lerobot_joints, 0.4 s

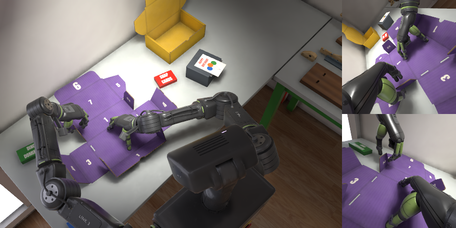R joints 56 28 -70 109 28 -74 80, 499 -8 16, 6 31 -95, 100 0 6, 96, tips 16 -14 122, 24 105 125, 7 105 125, -10 40 66, -22 39 59. L joints 79 15 -63 44 91 -84 -68, 612 102 71, 5 12 -99, 2 99 12, 30, tips 15 -25 124, 23 -70 125, 6 -70 125, -9 -40 66, -21 -39 59. Torso joints 281. Base. Camera -113 264 1234, 39 -35 -85, -66 -75 0
{"right_j1.pos": 55.6, "right_j2.pos": 28.3, "right_j3.pos": -69.8, "right_j4.pos": 109.5, "right_j5.pos": 27.5, "right_j6.pos": -74.0, "right_j7.pos": 79.8, "right_grip.pos": 100, "right_thumb_x.pos": 15.6, "right_thumb_y.pos": -14.5, "right_thumb_z.pos": 122.3, "right_index_x.pos": 23.5, "right_index_y.pos": 105.2, "right_index_z.pos": 124.5, "right_middle_x.pos": 7.0, "right_middle_y.pos": 105.0, "right_middle_z.pos": 125.3, "right_ring_x.pos": -9.6, "right_ring_y.pos": 40.1, "right_ring_z.pos": 65.6, "right_little_x.pos": -21.6, "right_little_y.pos": 38.8, "right_little_z.pos": 59.5, "left_j1.pos": 78.6, "left_j2.pos": 15.0, "left_j3.pos": -62.9, "left_j4.pos": 43.5, "left_j5.pos": 91.4, "left_j6.pos": -83.9, "left_j7.pos": -67.9, "left_grip.pos": 32, "left_thumb_x.pos": 15.5, "left_thumb_y.pos": -24.5, "left_thumb_z.pos": 123.8, "left_index_x.pos": 23.4, "left_index_y.pos": -70.2, "left_index_z.pos": 125.1, "left_middle_x.pos": 6.3, "left_middle_y.pos": -69.6, "left_middle_z.pos": 124.9, "left_ring_x.pos": -9.5, "left_ring_y.pos": -40.3, "left_ring_z.pos": 65.9, "left_little_x.pos": -21.0, "left_little_y.pos": -38.9, "left_little_z.pos": 59.5, "t1.pos": 280.6, "forward.pos": 0.0, "left.pos": 0.0, "turn_left.pos": 0.0}

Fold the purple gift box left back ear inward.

{"right_j1.pos": 54.3, "right_j2.pos": 28.5, "right_j3.pos": -70.6, "right_j4.pos": 108.6, "right_j5.pos": 26.5, "right_j6.pos": -72.6, "right_j7.pos": 79.7, "right_grip.pos": 93, "right_thumb_x.pos": 6.5, "right_thumb_y.pos": -0.4, "right_thumb_z.pos": 125.2, "right_index_x.pos": 23.6, "right_index_y.pos": 105.6, "right_index_z.pos": 124.6, "right_middle_x.pos": 6.4, "right_middle_y.pos": 96.9, "right_middle_z.pos": 127.2, "right_ring_x.pos": -9.7, "right_ring_y.pos": 40.2, "right_ring_z.pos": 65.9, "right_little_x.pos": -21.4, "right_little_y.pos": 38.8, "right_little_z.pos": 59.4, "left_j1.pos": 77.0, "left_j2.pos": 14.2, "left_j3.pos": -62.9, "left_j4.pos": 41.7, "left_j5.pos": 90.7, "left_j6.pos": -82.5, "left_j7.pos": -69.9, "left_grip.pos": 20, "left_thumb_x.pos": 14.5, "left_thumb_y.pos": -28.7, "left_thumb_z.pos": 124.1, "left_index_x.pos": 23.4, "left_index_y.pos": -64.6, "left_index_z.pos": 125.1, "left_middle_x.pos": 6.3, "left_middle_y.pos": -62.9, "left_middle_z.pos": 125.2, "left_ring_x.pos": -10.5, "left_ring_y.pos": -40.3, "left_ring_z.pos": 65.9, "left_little_x.pos": -21.0, "left_little_y.pos": -38.9, "left_little_z.pos": 60.5, "t1.pos": 280.1, "forward.pos": 0.0, "left.pos": -0.1, "turn_left.pos": 0.0}
